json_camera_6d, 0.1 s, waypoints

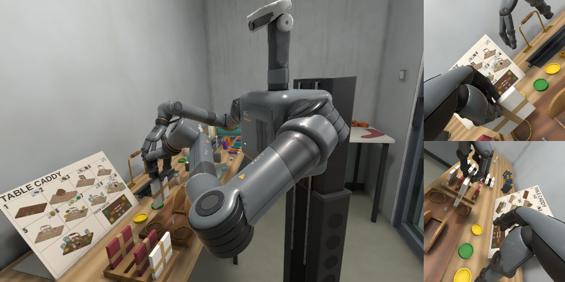R -240 64 973, 6 96 27, -50 27 -82, 96, tips 17 -12 122, 29 106 124, 6 107 125, -18 107 121. L -191 129 771, -9 94 31, 90 22 -38, 7, tips 17 -37 123, 25 -62 124, 6 -58 125, -13 -42 57. Base. Camera 545, -6 -96 -27
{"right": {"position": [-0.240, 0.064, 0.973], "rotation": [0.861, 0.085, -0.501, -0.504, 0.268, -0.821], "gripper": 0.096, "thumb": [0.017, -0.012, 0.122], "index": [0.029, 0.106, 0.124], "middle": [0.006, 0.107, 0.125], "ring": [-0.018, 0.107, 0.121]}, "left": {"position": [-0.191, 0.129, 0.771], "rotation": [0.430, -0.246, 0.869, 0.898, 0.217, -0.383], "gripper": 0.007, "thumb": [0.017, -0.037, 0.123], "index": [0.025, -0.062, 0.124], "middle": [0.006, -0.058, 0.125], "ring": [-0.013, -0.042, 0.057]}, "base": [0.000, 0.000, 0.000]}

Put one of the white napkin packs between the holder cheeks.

{"right": {"position": [-0.240, 0.064, 0.972], "rotation": [0.861, 0.085, -0.501, -0.504, 0.267, -0.821], "gripper": 0.096, "thumb": [0.017, -0.012, 0.122], "index": [0.029, 0.106, 0.123], "middle": [0.006, 0.107, 0.125], "ring": [-0.018, 0.107, 0.121]}, "left": {"position": [-0.147, 0.089, 0.853], "rotation": [0.422, -0.259, 0.869, 0.902, 0.216, -0.373], "gripper": 0.000, "thumb": [0.018, -0.047, 0.120], "index": [0.025, -0.058, 0.123], "middle": [0.006, -0.053, 0.123], "ring": [-0.013, -0.041, 0.057]}, "base": [0.000, 0.000, 0.000]}
